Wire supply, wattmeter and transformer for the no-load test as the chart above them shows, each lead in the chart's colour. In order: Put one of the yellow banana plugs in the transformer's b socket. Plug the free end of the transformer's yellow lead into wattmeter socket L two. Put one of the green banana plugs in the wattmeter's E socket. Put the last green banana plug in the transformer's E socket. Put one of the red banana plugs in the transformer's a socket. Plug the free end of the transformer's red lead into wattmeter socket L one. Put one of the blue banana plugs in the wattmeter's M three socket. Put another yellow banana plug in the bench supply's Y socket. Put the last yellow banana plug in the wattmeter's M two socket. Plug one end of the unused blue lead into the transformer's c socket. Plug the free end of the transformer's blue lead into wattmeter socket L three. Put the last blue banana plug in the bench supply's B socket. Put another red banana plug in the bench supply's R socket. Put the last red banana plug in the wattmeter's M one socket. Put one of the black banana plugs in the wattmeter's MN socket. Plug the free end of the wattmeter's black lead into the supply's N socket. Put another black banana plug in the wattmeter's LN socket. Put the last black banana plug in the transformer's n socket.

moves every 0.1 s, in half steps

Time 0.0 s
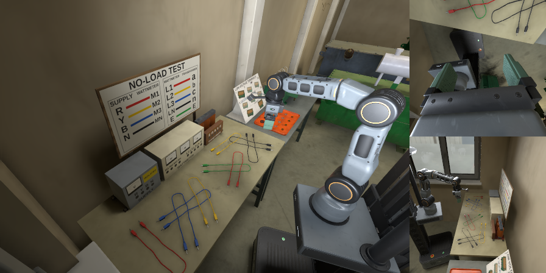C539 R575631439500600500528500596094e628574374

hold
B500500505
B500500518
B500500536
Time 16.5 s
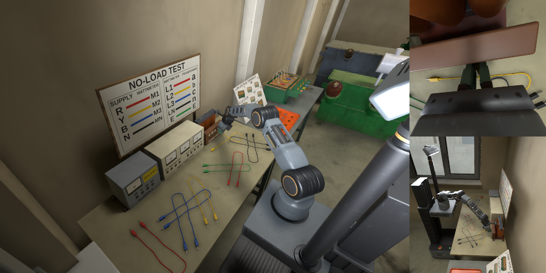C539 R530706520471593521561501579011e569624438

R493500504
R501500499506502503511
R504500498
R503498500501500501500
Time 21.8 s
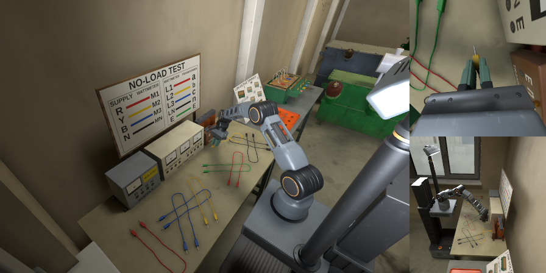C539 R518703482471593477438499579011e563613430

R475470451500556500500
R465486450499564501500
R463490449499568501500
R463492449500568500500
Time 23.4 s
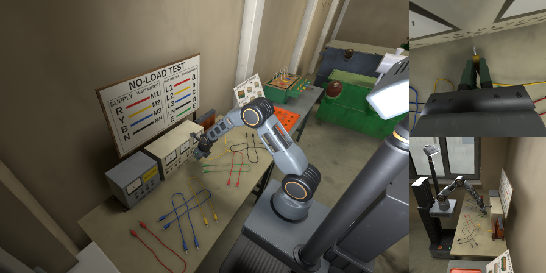C539 R492707458471593523561500579011e549599408

hold
hold
hold
hold
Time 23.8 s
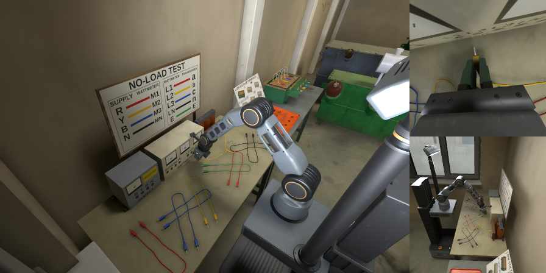C539 R492707458471593523561500579011e549599408

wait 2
R500500503
R500500508
R500498511
R497498511
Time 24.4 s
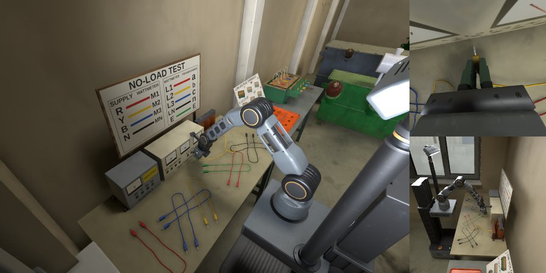C539 R492707459470593523561500579011e549600408

R497500511
R497500511
R496498510
R496498507
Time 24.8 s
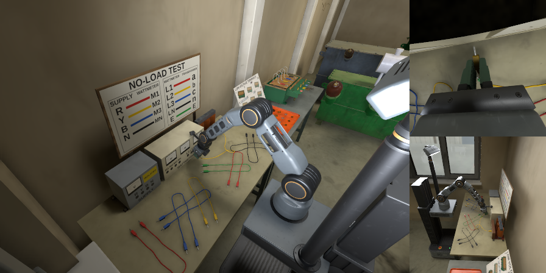C539 R491707461470593523561500579011e549601409

R493500507
R492500506
R492500506
R492500506
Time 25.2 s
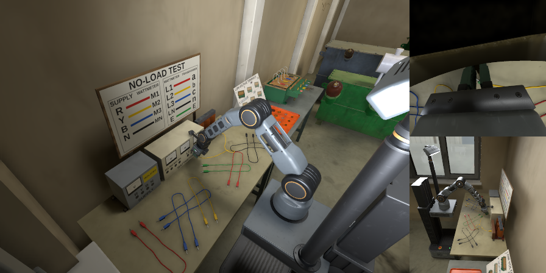C539 R489707463471593523561500579011e548602410

R490500507
R490500507
R489500509
R489500509
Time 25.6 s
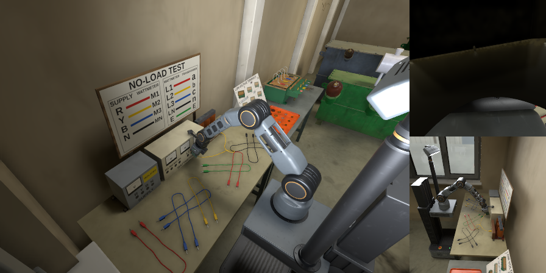C539 R488707464471593523561500579011e547603410

R489500509
R486500512
R485500513
R482500513
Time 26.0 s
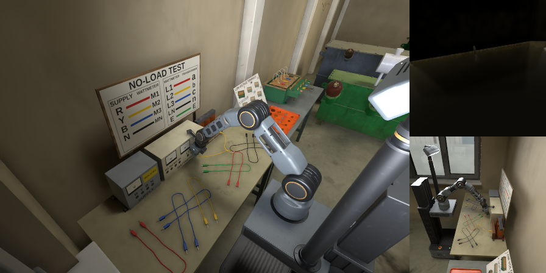C539 R487707465471593522561500579011e547604411

R488500510
hold
hold
R496500504
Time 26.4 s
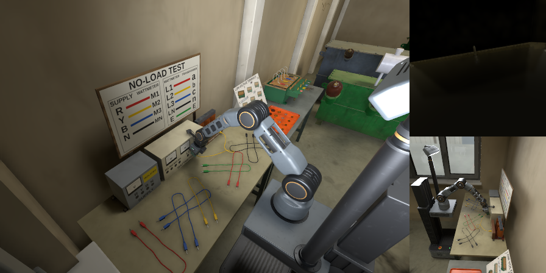C539 R487707465472593522561500579011e547605411

R501500499503502503511
R501498499
R501498499
hold
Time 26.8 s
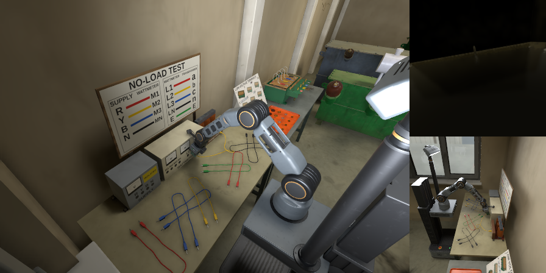C539 R487707465471593523562500579011e547604411

hold
hold
R501498499
R508480494
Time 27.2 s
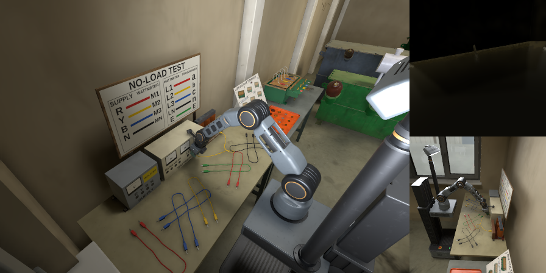C539 R487706464471593523562500578022e547603411

R517462488500498500500
R529452478500492500500
R542458471500482500500
R547478468500464500500
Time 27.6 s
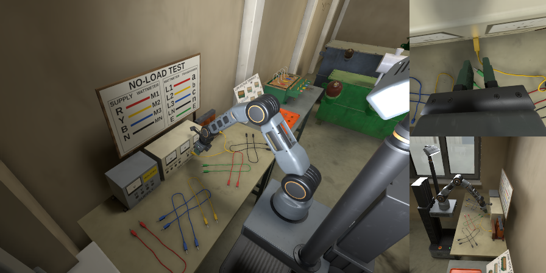C539 R493698460469593522557500582022e553595406

R549500466499448499500
R547514468499440499500
R544518470500438500500
R540520475501444499500
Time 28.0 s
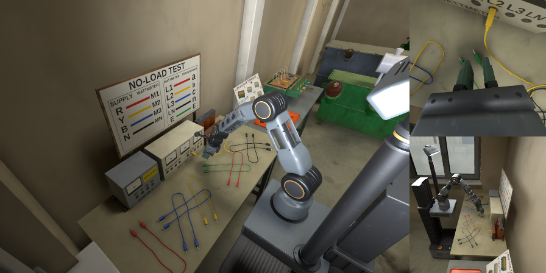C539 R504700453462592505514500599022e559592406

R535524478500454497500
R524524484499468499500
R514520491500482500500
R506512497500492500500
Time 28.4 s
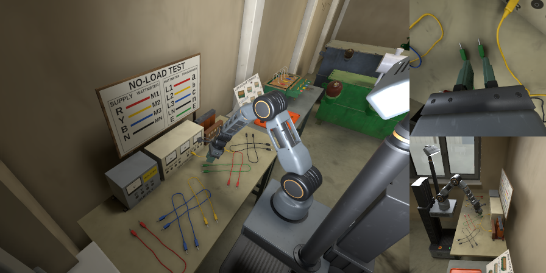C539 R508704450462593498494500600022e560593409

R501506499500496500500
R500502500
hold
hold
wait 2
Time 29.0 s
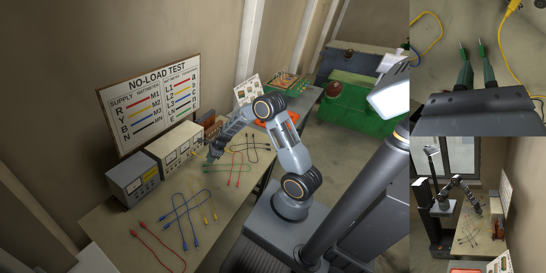C539 R508705450462593497493500600022e560593409

R494516503
R489534509
R488548510500498500500
R489550509
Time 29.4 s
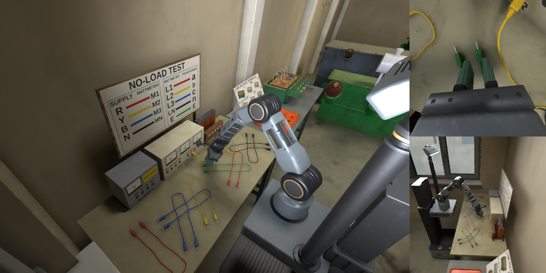C539 R506712451462593497492500600022e557597413

R493540504
R497526503
R500514500
R500506500
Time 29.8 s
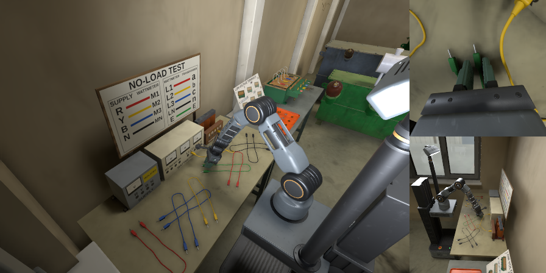C539 R505717452462593497492500600022e554602416

hold
hold
R500500500500500500478
hold
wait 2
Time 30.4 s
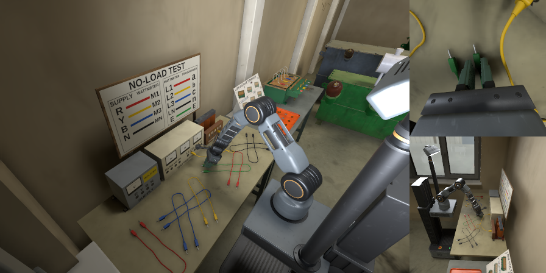C539 R505717452462593497492500600016e554602416

hold
hold
hold
hold
R500472500
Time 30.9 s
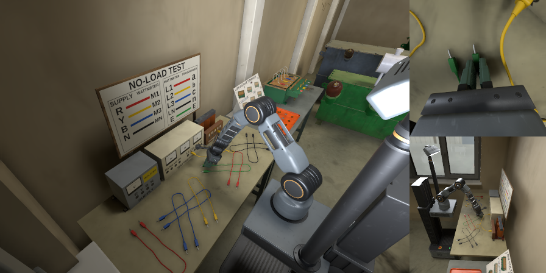C539 R505717452462593497492500600011e554602416

R500442503500502500500
R503420511500512500500
R508418524500526500500
R515440542500544500500
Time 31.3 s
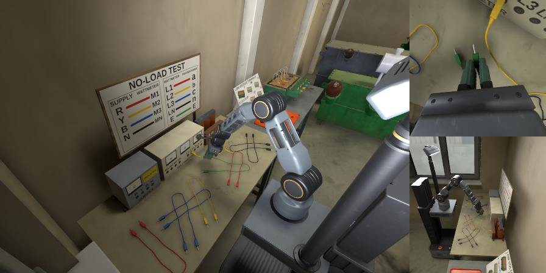C539 R506701455462593502505500600011e560594410

R521470556500558500500
R523490566500568500500
R519500567500568500500
R503520564501556501500
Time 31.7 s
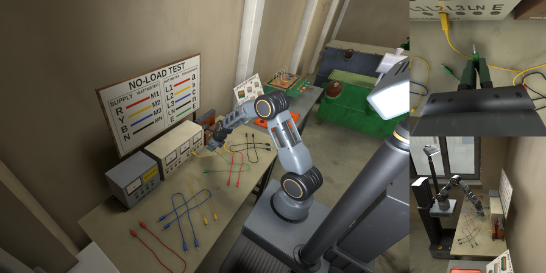C539 R511699469468593519550500586011e562593411

R487540557501538501500
R480542539500520500500
R482530522500508500500
R489516509
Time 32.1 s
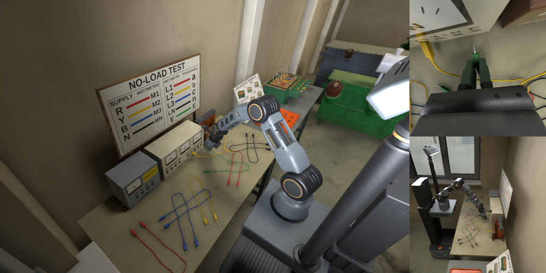C539 R507707476471593523562500579011e557600417

R494508503
R496504502
hold
R500500500
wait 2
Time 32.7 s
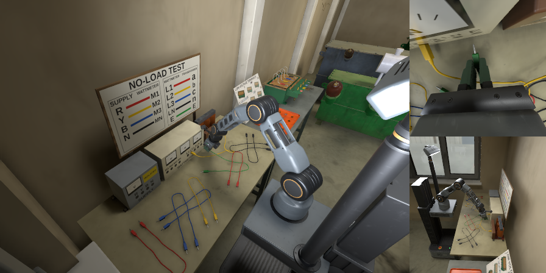C539 R507707477470593523561500579011e557602417

hold
R500500503
R499498507
R499498510
R499498510
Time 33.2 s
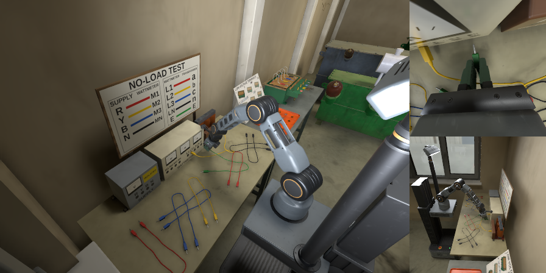C539 R507707478471593523561500579011e557602418

R497498511
R495496511
R495498509
R493498507
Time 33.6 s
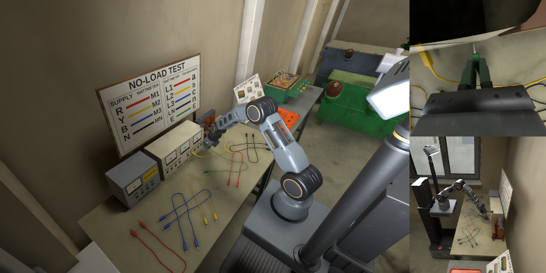C539 R506707480471593523561500579011e557603419

R492500509
R490500507
R490500507
R489500509
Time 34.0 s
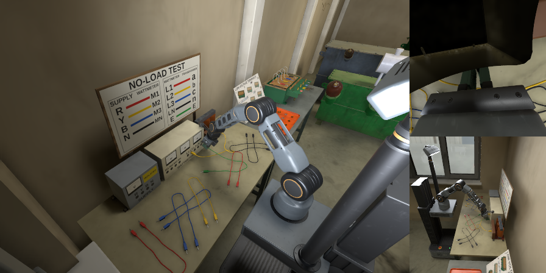C539 R504707482471593523561500579011e556604419

R489500509
R488500510501502501500
R489500509
R486500512
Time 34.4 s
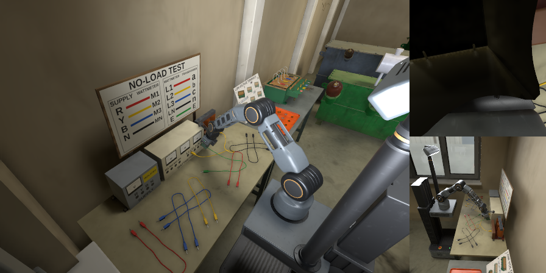C539 R503706483471593523562500579011e555606420

R483500515
R482500516
R486500512
hold
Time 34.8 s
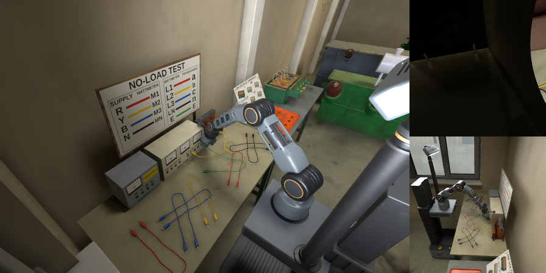C539 R502706483472593522562500579011e554607420

hold
R495500506
R503500500503500503511
R504498498
hold
